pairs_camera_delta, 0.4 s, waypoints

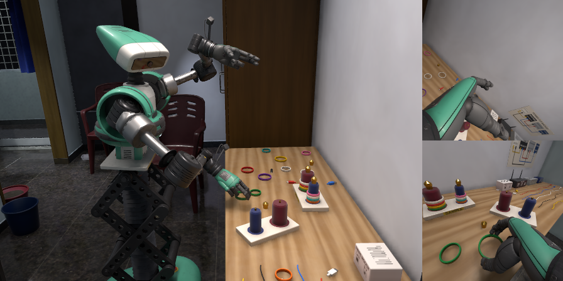R 133 224 1440, 50 71 49, 54 19 -82, 59, tips 16 10 124, 23 82 125, 6 87 126, -10 42 59, -22 41 53. L 123 -306 1259, 47 46 -75, -83 -5 -55, 96, tips 15 12 123, 24 -105 124, 6 -106 125, -10 -40 66, -21 -39 60. Base. Camera 742, -4 -94 -33

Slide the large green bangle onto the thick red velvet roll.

R: position x=+41 y=-30 z=-79 rotation rx=+0.6 ry=+12.0 rz=+4.2 grip=-16 thumb thumb_x=+0 thumb_y=+6 thumb_z=+0 index index_x=+0 index_y=-1 index_z=+0 middle middle_x=+0 middle_y=-6 middle_z=-1 ring ring_x=+0 ring_y=+1 ring_z=-1 little little_x=+0 little_y=+0 little_z=-1 | L: position x=+0 y=+0 z=+0 thumb thumb_x=+0 thumb_y=+0 thumb_z=+0 index index_x=+0 index_y=+0 index_z=+0 middle middle_x=+0 middle_y=+0 middle_z=+0 ring ring_x=+0 ring_y=+0 ring_z=+0 little little_x=+0 little_y=+0 little_z=+0 | base forward=+0 left=+0 turn_left=+0.0
